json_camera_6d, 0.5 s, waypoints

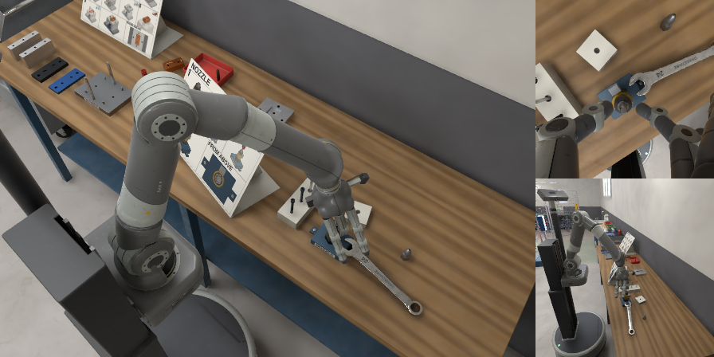R 190 110 1271, 24 54 81, 29 76 -59, 33, tips 0 -29 176, 30 120 161, 0 27 178, -30 117 163. Base. Camera 1237, 1 -58 -81
{"arm": {"position": [0.190, 0.110, 1.271], "rotation": [0.928, -0.371, -0.027, 0.286, 0.757, -0.587], "gripper": 0.033, "thumb": [0.000, -0.029, 0.176], "index": [0.030, 0.120, 0.161], "middle": [0.000, 0.027, 0.178], "ring": [-0.030, 0.117, 0.163]}, "base": [0.000, 0.000, 0.000]}

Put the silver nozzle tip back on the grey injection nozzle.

{"arm": {"position": [0.216, 0.090, 1.255], "rotation": [0.805, -0.569, 0.169, 0.553, 0.616, -0.561], "gripper": 0.034, "thumb": [0.000, -0.030, 0.176], "index": [0.030, 0.125, 0.157], "middle": [0.000, 0.027, 0.178], "ring": [-0.030, 0.125, 0.157]}, "base": [0.000, 0.000, 0.000]}
